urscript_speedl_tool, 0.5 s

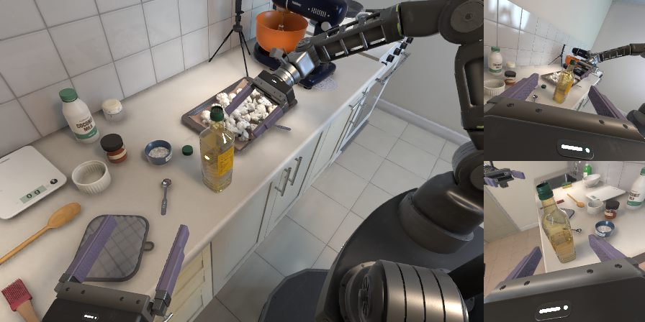R 34 470 569, -67 48 -57, -64 1 76, 104. L -123 390 199, 17 7 98, 98 -10 -16, 110. Camera 653, 5 74 67, 100 -7 0

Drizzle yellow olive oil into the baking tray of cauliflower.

speedl(in_tool([0.008, -0.008, -0.006, 0.13, 0.27, -0.07]), a=5) # right
rq_move(32) # right
speedl(in_tool([0.000, 0.000, 0.000, 0.00, 0.00, 0.00]), a=5) # left
rq_move(0) # left
